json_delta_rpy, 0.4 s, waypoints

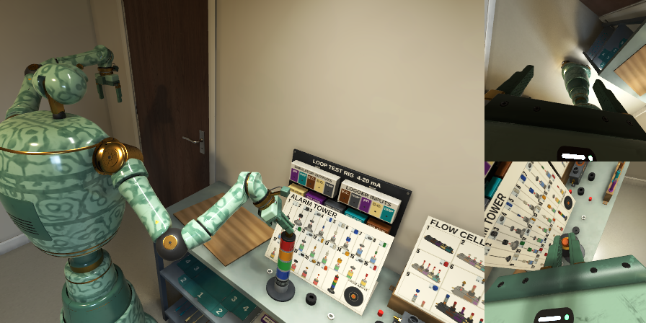R 210 -763 302, 19 -66 -73, -96 -28 1, 14. L 517 289 507, 0 0 -100, 0 -100 0, 110. Base. Camera -561 -900 943, 82 34 -46, 40 -91 4

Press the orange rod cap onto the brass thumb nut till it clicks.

{"right": {"position": {"x": -0.7, "y": -0.6, "z": -13.0}, "rotation": {"roll": 1.2, "pitch": 0.5, "yaw": 0.0}, "grip": 0.00}, "left": {"position": {"x": 0.5, "y": -1.9, "z": 0.3}, "rotation": {"roll": 0.1, "pitch": 0.0, "yaw": 0.0}}, "base": {"forward": 0.0, "left": 0.1, "turn_left": 0.0}}
